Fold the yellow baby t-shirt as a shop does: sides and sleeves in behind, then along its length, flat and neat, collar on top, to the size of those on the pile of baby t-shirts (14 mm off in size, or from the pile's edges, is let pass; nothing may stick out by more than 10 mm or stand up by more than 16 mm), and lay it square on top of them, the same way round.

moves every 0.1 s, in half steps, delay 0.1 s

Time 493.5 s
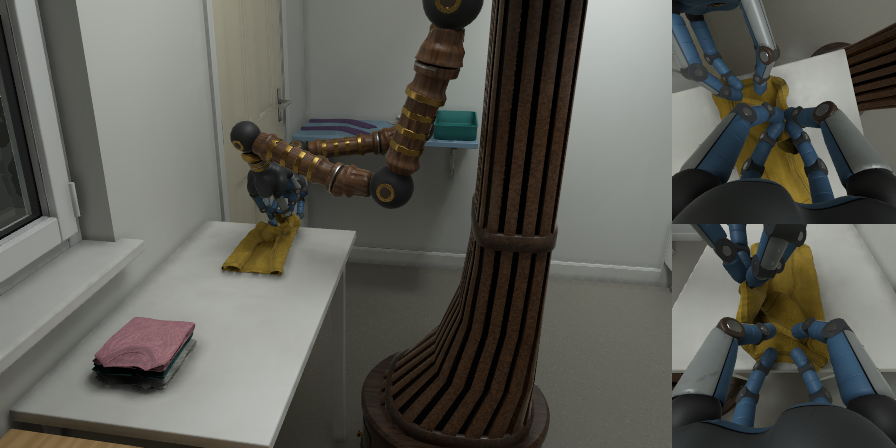C523 R458673677484553417438560551038t500471679i529500678m500529679r471500679e572615736 L463658656532588535588459524004t500513676i512499676m501489675r488502675e537618591

L473514508498514500500
L473516508500512500500
L475518506500512500500
L478518503500512500500
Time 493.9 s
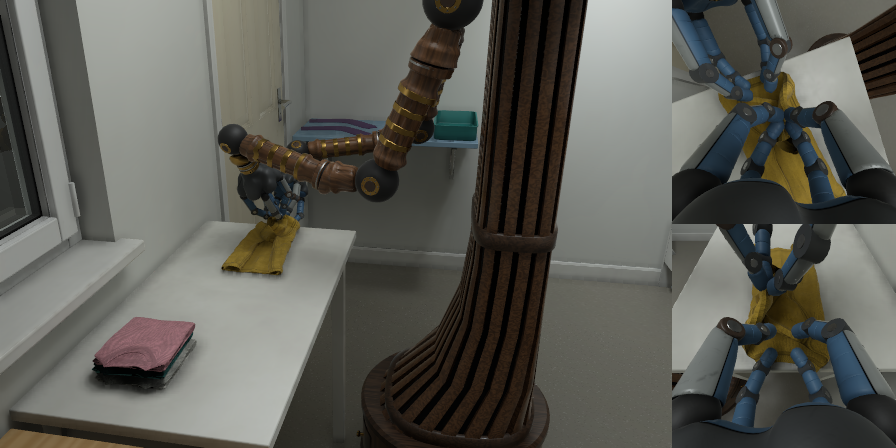C523 R458673677484553417438560551037t500471679i529500678m500529679r471500679e572615736 L457662657536588531589458515004t500513676i512499676m501489675r488502675e528615595

L480518503500510502500
L482520503500508502500
L486522502500508500500
L486522502502508500500
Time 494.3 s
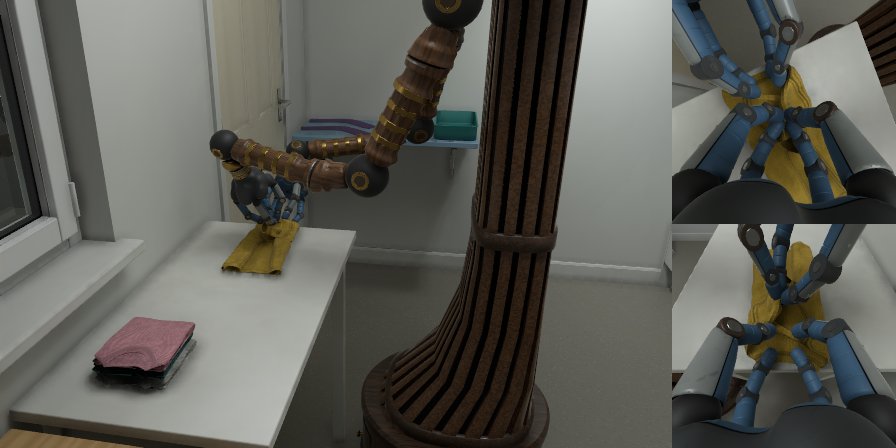C523 R458673677484553417438560551038t500471679i529500678m500529679r471500679e572615735 L453666658539588528590458508004t500513676i512499676m501489675r488502675e522613597

L488520502502508500500
L494514499
hold
Rm496506503
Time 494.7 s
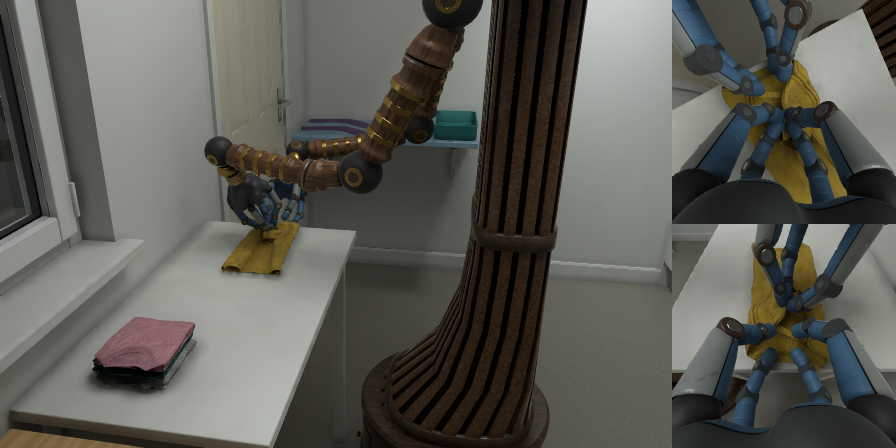C523 R458673677484553417438560551037t500471679i529500678m500528679r471500679e572615735 L451670658541587527590457504004t500513676i512499676m501489675r488502675e518611598

hold
R502504500
R504498501e499498508
R505490503498502502500m496505501r496505501e505498507
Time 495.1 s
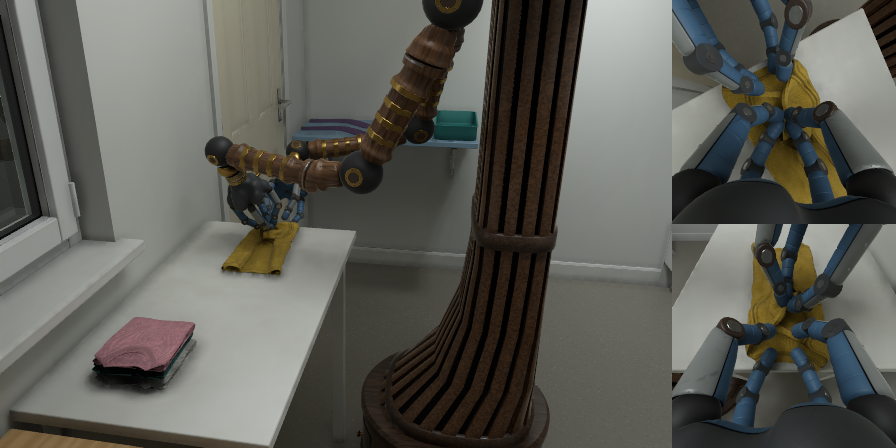C523 R458673677483553417438560551038t500471679i529500678m500529680r471501679e572615735 L451670658540588527590457504004t500513676i512499676m501489675r488502675e518611598

R505484505e510500500 L502500498
R507478505500502502500m500501500r499500500 L502500498
R508476501501504504500m503497498r502496499 L502502498
R508476501501506504500m504496498r503496499 L500502498
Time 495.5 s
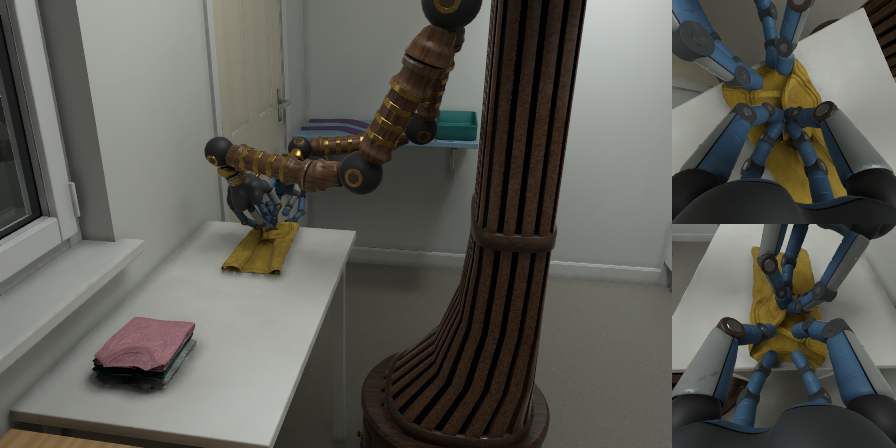C523 R458670678481553417438559552042t500471679i529500678m497533681r468504680e575616735 L451670658540588527590457504004t500513676i512499676m501489675r488502675e518611598

R510476500501508504500m502496498r503497499 L499502496
R512476498501510506500 L499502496
R514478496501510506500m500499500e535504488 L500504498
R515482494501510506500e536498509
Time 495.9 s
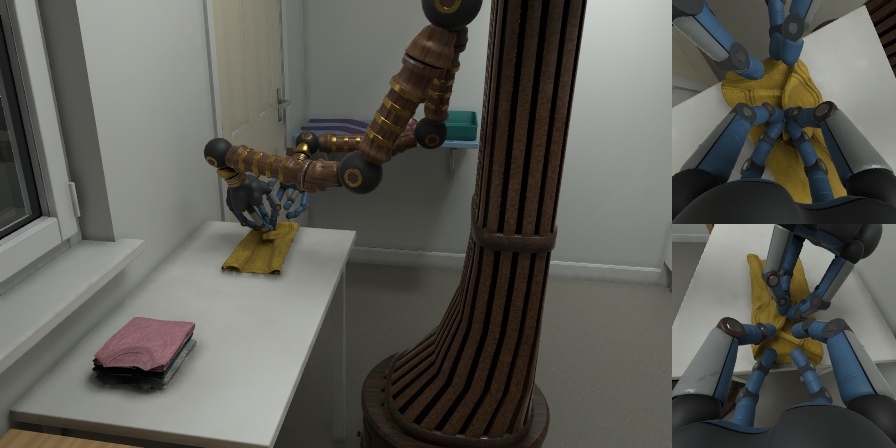C523 R460665678473553419440556557038t500471679i529500678m500529679r471500679e582618730 L450671658540588527590457504004t500513676i512499676m501489675r488502675e518611598

R518486487501510508500e541492526 L502502498
R521490478501510508500e540488538 L502502498
R518494475501510506500e532488535 L500502498
R515498477501508506500e522490525 L500502498
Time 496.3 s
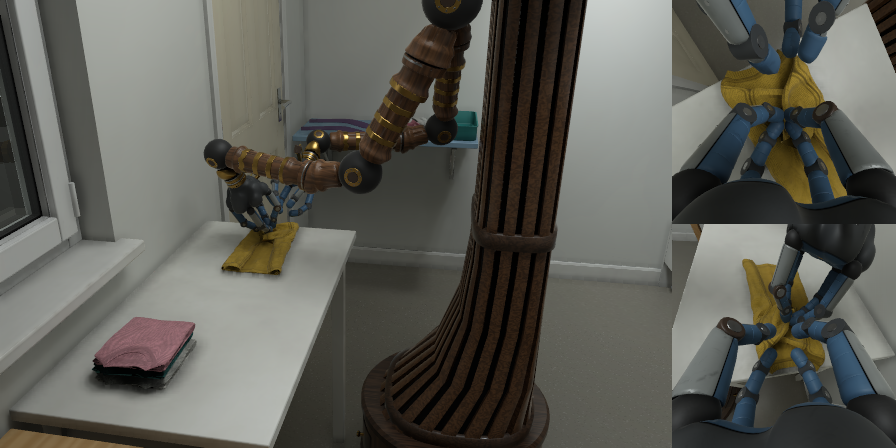C523 R463662675464552423442552562038t500471679i529500678m500529679r471500679e591616735 L450672658540588527590457504004t500513676i512499676m501489675r488502675e518611598

R509504480501506504500e513492518
R507512483501504504500e507494517
R506516487e500494514
R505518495e496494515
